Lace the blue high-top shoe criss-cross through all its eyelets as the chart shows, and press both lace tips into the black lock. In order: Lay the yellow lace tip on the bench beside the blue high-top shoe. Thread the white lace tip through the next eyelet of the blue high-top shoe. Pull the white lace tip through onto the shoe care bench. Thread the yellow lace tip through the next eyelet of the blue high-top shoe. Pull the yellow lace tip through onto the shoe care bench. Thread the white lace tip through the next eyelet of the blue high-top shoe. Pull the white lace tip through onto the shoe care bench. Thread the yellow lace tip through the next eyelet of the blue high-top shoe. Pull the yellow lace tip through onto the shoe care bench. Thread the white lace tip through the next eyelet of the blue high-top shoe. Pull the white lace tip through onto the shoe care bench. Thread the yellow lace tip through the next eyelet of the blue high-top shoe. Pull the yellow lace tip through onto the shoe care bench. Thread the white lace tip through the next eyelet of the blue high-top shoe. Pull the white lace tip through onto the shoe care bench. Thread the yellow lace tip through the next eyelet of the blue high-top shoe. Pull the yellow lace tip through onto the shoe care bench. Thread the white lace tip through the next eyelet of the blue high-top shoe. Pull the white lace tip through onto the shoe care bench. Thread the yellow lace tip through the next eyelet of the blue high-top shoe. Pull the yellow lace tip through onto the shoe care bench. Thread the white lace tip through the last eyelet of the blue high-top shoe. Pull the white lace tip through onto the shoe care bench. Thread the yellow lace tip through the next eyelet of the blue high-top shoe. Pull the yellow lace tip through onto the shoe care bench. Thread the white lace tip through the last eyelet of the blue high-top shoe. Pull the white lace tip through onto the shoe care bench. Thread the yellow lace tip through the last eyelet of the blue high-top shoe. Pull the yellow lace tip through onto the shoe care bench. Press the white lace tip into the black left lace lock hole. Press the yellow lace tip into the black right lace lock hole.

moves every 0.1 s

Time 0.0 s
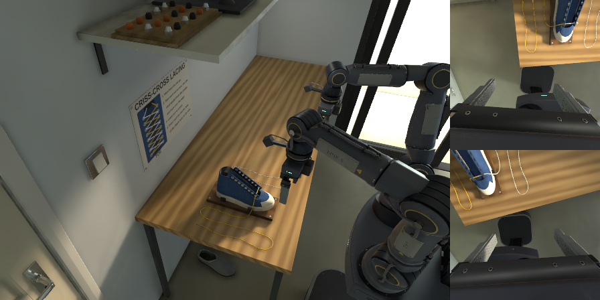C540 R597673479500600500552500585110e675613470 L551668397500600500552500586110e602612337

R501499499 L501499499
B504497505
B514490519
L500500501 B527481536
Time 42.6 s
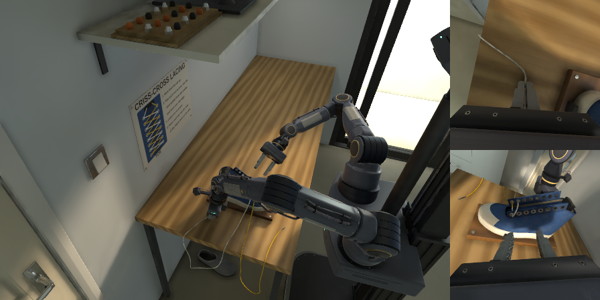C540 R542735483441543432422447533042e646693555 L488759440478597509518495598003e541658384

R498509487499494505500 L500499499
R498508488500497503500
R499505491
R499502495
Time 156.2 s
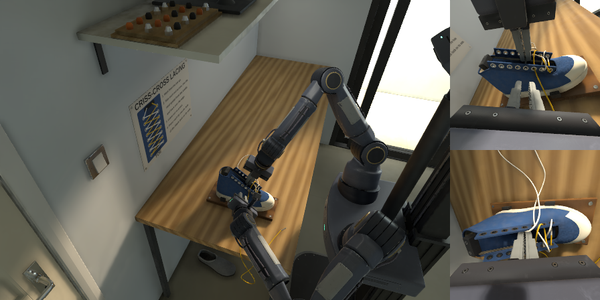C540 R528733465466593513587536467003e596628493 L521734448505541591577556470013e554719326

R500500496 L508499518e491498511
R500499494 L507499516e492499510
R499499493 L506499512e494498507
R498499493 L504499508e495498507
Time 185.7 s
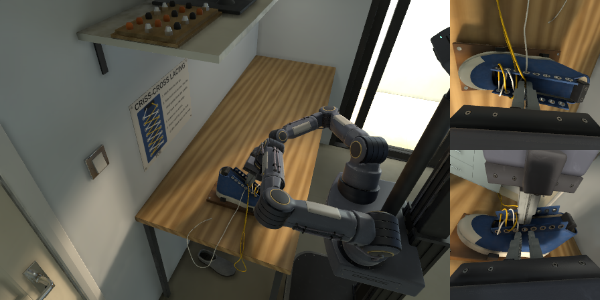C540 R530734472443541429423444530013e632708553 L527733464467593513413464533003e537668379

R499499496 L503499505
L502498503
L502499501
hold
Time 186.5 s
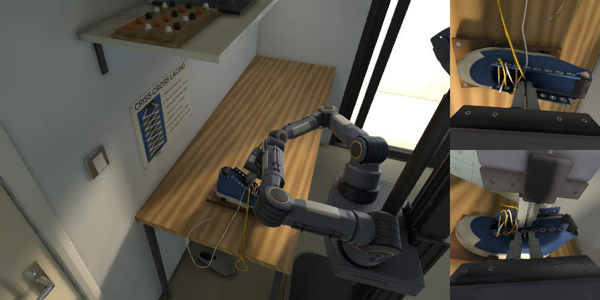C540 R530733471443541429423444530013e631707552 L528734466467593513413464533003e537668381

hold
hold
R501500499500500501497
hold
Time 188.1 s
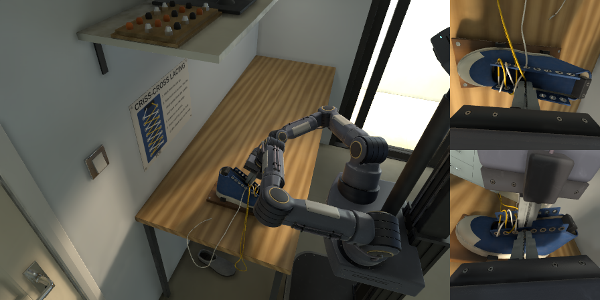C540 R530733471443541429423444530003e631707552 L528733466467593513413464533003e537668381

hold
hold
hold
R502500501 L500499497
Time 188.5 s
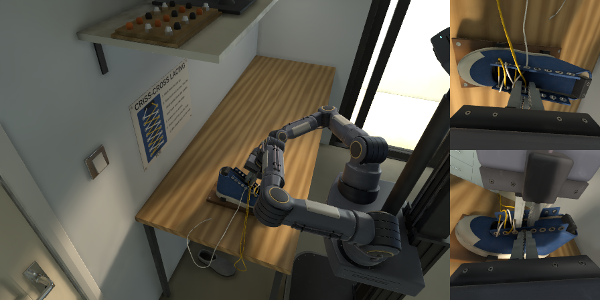C540 R530733471443541429423444530003e631707552 L528733466467593513413464533013e537668381

R503499504 L499498493
R505498510 L498497489
R508496515501500499500 L498496487
R512492523503501497500 L498496489
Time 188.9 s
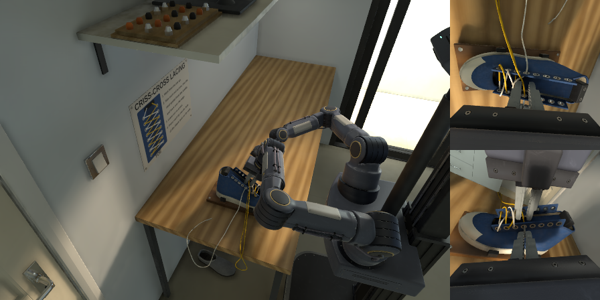C540 R532733475443542429422444530003e635708553 L527733462467593513413464533013e537667378

R515485528505502494500 L499497491
R518477532508503491500e519461506 L500498495
R521471534510504489500
R524467537511504488500
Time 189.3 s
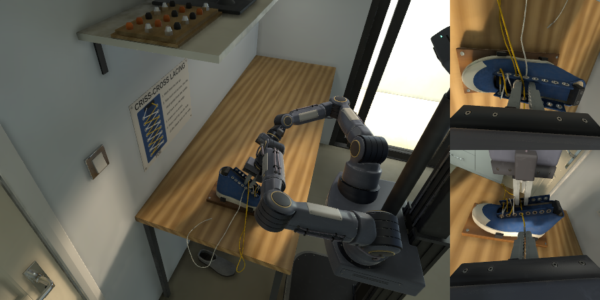C540 R539725489445555437418451528003e643693555 L527732461467593513413464533013e537666376

R524466538512504487500
R524464539512504486500
R525463539512505486500
R525464539512505486500e515456487
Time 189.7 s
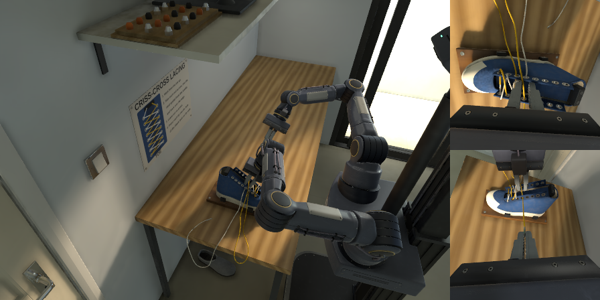C540 R549711505454574451411463527003e652670552 L527732461467593513413464533013e537666376

R525465539512504487500
R525464540512504486500
R525463540512505486500
R526462540512505486500
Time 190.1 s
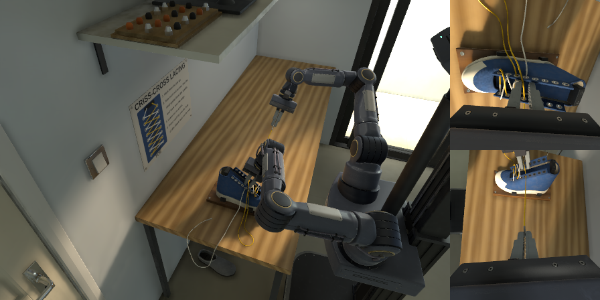C540 R559696522467588467407476528003e656654545 L527732461467593513413464533013e537667376

R526463539512505487500
R526464539512505487500
R526463540512504486500e492476484
R525464539512504486500e489480486
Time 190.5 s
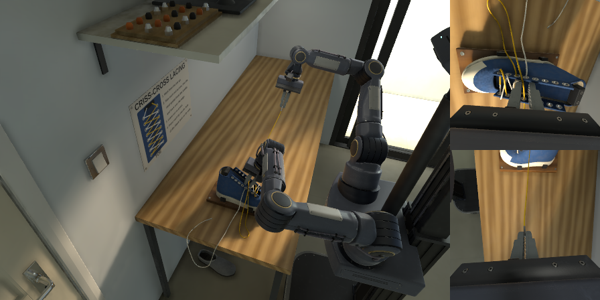C540 R570681538483597484406489531003e656642538 L527732460467593513413464533013e537667376

R525463540513504487500e489476481
R527463540514504490500e494469472
R528463541515504494500e499469469
R529463543517503498500e505471468
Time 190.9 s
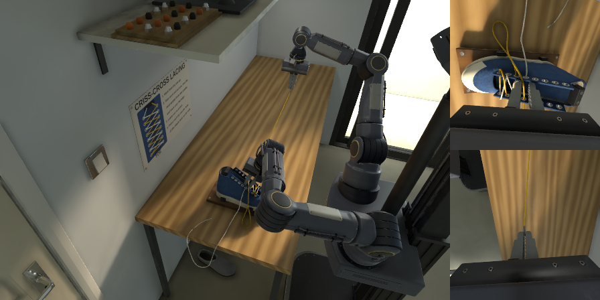C540 R580667554496600502406496535003e654630528 L527732461467593513413464533013e537667376

R528465543517501501500e509477472
R528466542518500503500e511482475
R529465543519500504500e512486477
R528465541519500504500
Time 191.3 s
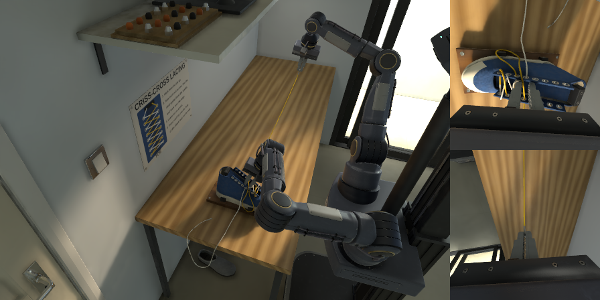C540 R592653572493596527407484534003e658622517 L527732461467593513413464533013e537667376

R528465541518500504500
R528464542519500504500
R528465541518500504500e507494487
R527465538517501504500e507498494 L502497498
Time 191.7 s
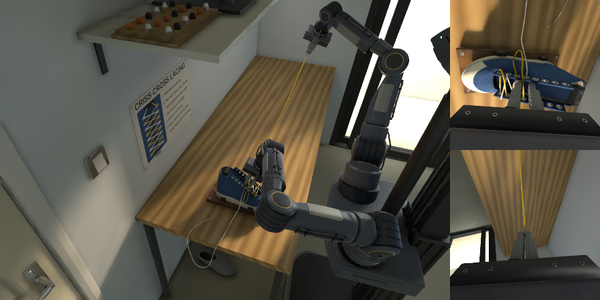C540 R603639590489586550408472528003e661619509 L527732461467593513413464533013e537667376

R526467537515501503500 L504494497
R523470534512500503500 L507489496
R520473531509500502500 L509486495
R517478525505500501500 L510485496e502494498
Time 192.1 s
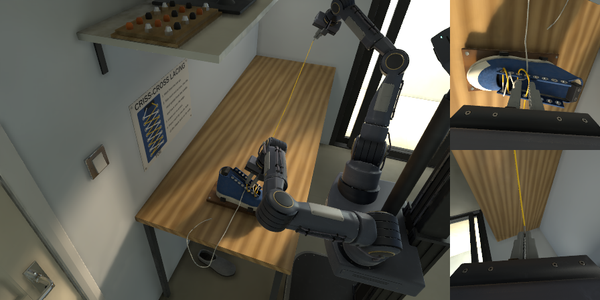C540 R613626604486576563410464523003e662621513 L529728459467593513413464533013e538664375

R513483519 L509485496
R509489513 L507489497
R506492507 L505492497
hold
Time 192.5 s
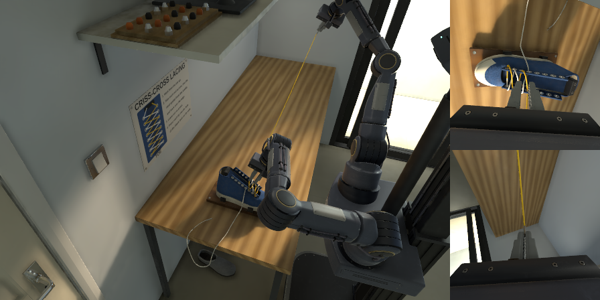C540 R617622611485575565410463522003e659625520 L532724459467593513413464533013e539662374

R502498499
hold
R501499499
L501499499
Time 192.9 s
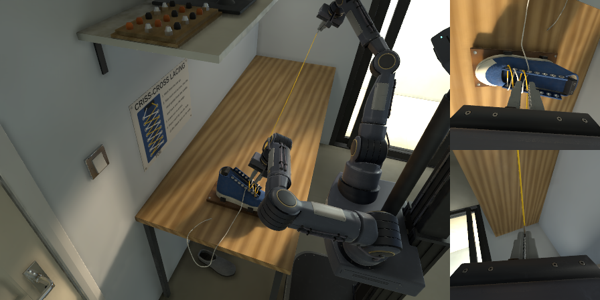C540 R617621611486575565410463522003e659625520 L532724458467593513413464533013e539662374

hold
hold
hold
R501499497
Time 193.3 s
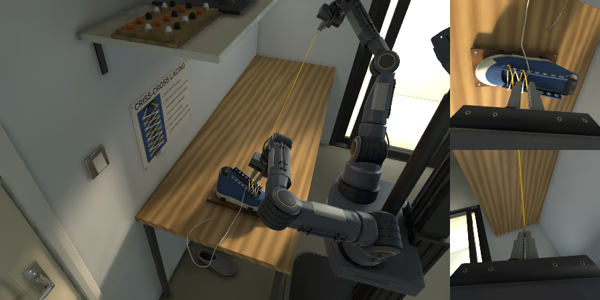C540 R617621611486575565410463522003e658625520 L532724458467593513413464533013e539662374

hold
hold
hold
hold
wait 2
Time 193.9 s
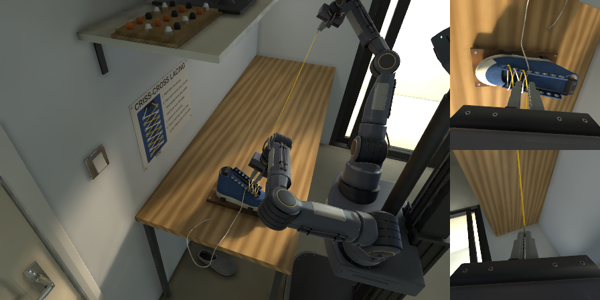C540 R617621611486575565410463522003e659625520 L532724458467593513413464533013e539662374

R500502495500502501500 L500499497499502500500
R498505491498503501500 L499498495499504499500
R495510484496506501500 L497496490498508498500
R492516478495508502500 L495495487497511497500
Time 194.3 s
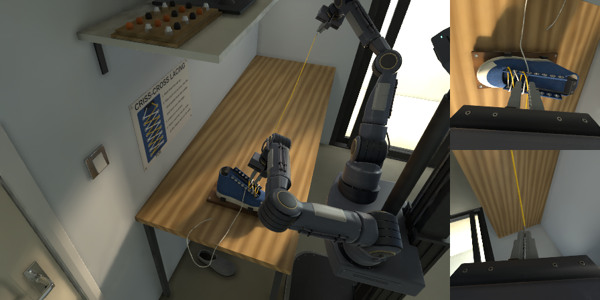C540 R616624608488577563411463527003e660623518 L531723457469594513414466539013e539662372

R490522472493512503500 L493495484496514496500
R489526468491514504500e501491484 L492494481495517495500e500506482
R487530464489515504500e499491484 L491493480494518495500e500507482
R486532462489516504500e497490483 L491493480495518495500
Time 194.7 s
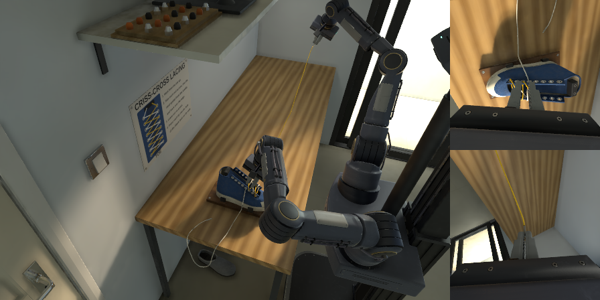C540 R611634596495583556420463547003e660619510 L528721450478597513424475560013e539663364

R486532461489516504500e494491484 L492493480495518496500
R486531460489517504500e494493487 L492493480495518496500
R486531461489517504500 L492493480494517495500
R485531462489516504500 L492493481494517495500
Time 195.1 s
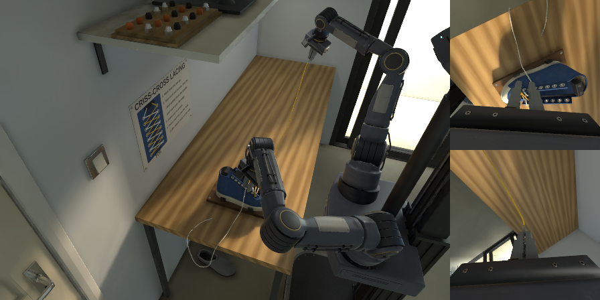C540 R604648581502590543436468570003e658615504 L524718442487599510440484578013e539664359

R486531462489516504500 L492494481494517495500
R485530462490516504500 L491493480495518496500
R485530462490516504500 L490494480495518496500e500504494
R485531462489516504500 L488496481495516496517e498507498
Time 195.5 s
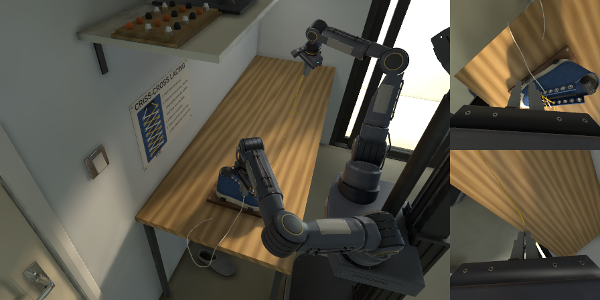C540 R597661566505596529456476586003e657615503 L520716434495600505461494592013e540665356

R485531462489516505500 L484503486495513496500
R485530462489516505500 L478512491497508497500
R484530462489516504500 L471521498
R483532461489517504500e501508517 L464529502499500500500
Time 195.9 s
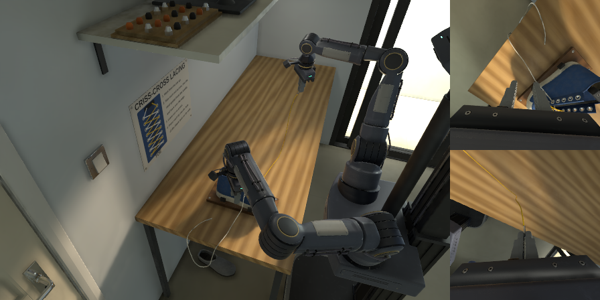C540 R590674551504599513478488597003e657617507 L511720431500600500473500596030e538669358

R485533464492517504500e500506512 L461532506499498500500
R487535464494517504500 L459536506500496500500
R490537466496517503500 L459536507500496501500e492526526
R492539468499517502500 L459535507500496501500e494525529
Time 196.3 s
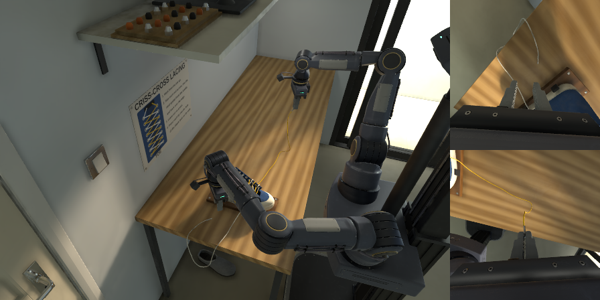C540 R584688537501600504502496600003e657618510 L494734433501600499469501595030e534678367

R493543469501518501500 L462533507500496501500e496524530
R495546470504518501500 L467528505
R496546471505518500500 L478519504500498501500
R497547470505519500500 L486511503
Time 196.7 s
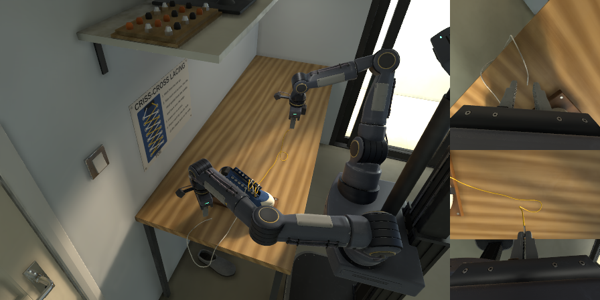C540 R581707525502600508527492596003e653621515 L481746436501600499466501594030e533686379

R496547469505519500500 L494504501
R497547469505518501500e467521527 L499501500
R498543469505517501500e463522524 L500500499500499501500
R500541469505516501500e459522519
